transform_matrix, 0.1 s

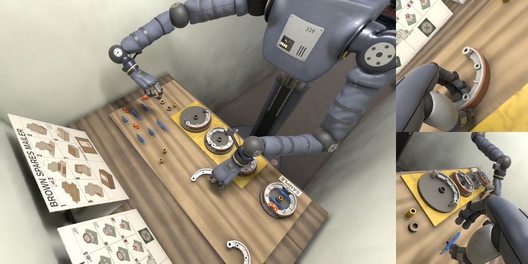R 526 -357 143, 2 23 -97, -42 88 20, 33, tips 15 23 124, 24 71 125, 7 71 125, -10 40 66, -21 39 59. L 533 102 29, 0 0 -100, -98 17 0, 18, tips 16 -29 124, 24 -63 125, 7 -61 125, -10 -43 56, -22 -42 51. Base. Camera 806 240 800, -39 -40 -83, -75 66 3
right matrix: -0.905 -0.425 0.019 0.526 -0.409 0.882 0.233 -0.357 -0.115 0.203 -0.972 0.143; gripper: 0.033; thumb: 0.015 0.023 0.124; index: 0.024 0.071 0.125; middle: 0.007 0.071 0.125; ring: -0.010 0.040 0.066; little: -0.021 0.039 0.059
left matrix: -0.174 -0.985 0.005 0.533 -0.985 0.174 0.001 0.102 -0.001 -0.004 -1.000 0.029; gripper: 0.018; thumb: 0.016 -0.029 0.124; index: 0.024 -0.063 0.125; middle: 0.007 -0.061 0.125; ring: -0.010 -0.043 0.056; little: -0.022 -0.042 0.051
base: 0.000 0.000 0.000

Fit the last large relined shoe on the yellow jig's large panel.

right matrix: -0.932 -0.361 0.034 0.529 -0.346 0.914 0.211 -0.320 -0.107 0.185 -0.977 0.140; gripper: 0.036; thumb: 0.015 0.022 0.124; index: 0.024 0.073 0.125; middle: 0.007 0.072 0.125
left matrix: -0.174 -0.985 0.004 0.533 -0.985 0.174 0.001 0.102 -0.002 -0.004 -1.000 0.030; thumb: 0.016 -0.028 0.124; index: 0.024 -0.065 0.125; middle: 0.007 -0.062 0.125; little: -0.021 -0.042 0.050
